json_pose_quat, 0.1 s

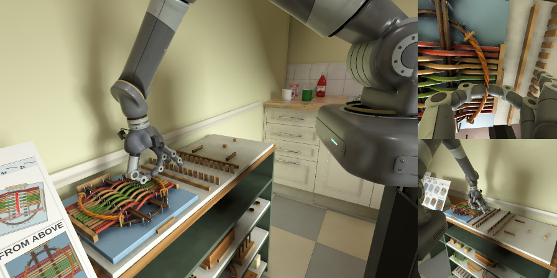R 633 -75 58, -4 -10 -99, -38 -92 11, 4, tips 0 -16 158, 30 108 169, 0 11 160, -30 109 169. Base. Camera 309 518 390, 20 -93 -31, -98 -20 -4
{"arm": {"position": [0.633, -0.075, 0.058], "rotation": [0.054, 0.979, -0.194, -0.011], "gripper": 0.004, "thumb": [0.000, -0.016, 0.158], "index": [0.030, 0.108, 0.169], "middle": [0.000, 0.011, 0.160], "ring": [-0.030, 0.109, 0.169]}, "base": [0.000, 0.000, 0.000]}

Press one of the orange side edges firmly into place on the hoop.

{"arm": {"position": [0.633, -0.075, 0.062], "rotation": [0.055, 0.980, -0.193, -0.011], "gripper": 0.000, "thumb": [0.000, -0.009, 0.153], "index": [0.030, 0.101, 0.174], "middle": [0.000, -0.003, 0.152], "ring": [-0.030, 0.101, 0.174]}}
